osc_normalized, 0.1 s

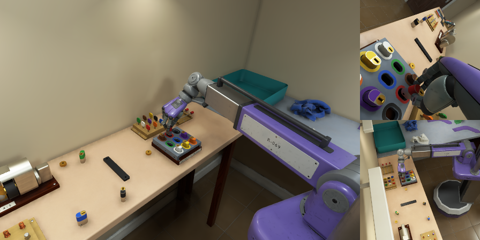R 665 234 94, 24 11 -97, -40 92 1, 12, tips 15 35 122, 23 63 123, 6 62 123, -8 29 64, -17 31 56. Base. Camera -134 577 684, 76 -37 -54, -39 -92 8

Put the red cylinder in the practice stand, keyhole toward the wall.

[0.003, -0.006, -0.006, 0.015, 0.012, 0.034, 1.00, 0.000, 0.000, 0.000, 0.000, 0.000, 0.000, 0.002, -0.003, -0.006, 0.000, 0.000, 0.000, 0.000, 0.000, 0.000, 0.000, 0.000, 0.000]
